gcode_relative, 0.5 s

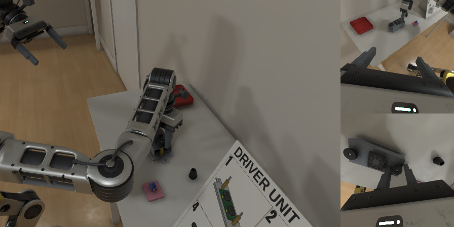R 489 -329 862, 0 0 -100, 20 -98 0, 35. L 370 65 1049, 27 -73 -63, -95 -31 -5, 110. Camera 35 -808 1450, 57 56 -59, 71 -70 2

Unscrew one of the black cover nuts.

T1 G91 G1 X0.1 Y-0.3 Z0.3 A0.1 B0.0 C-59.4 S35.2
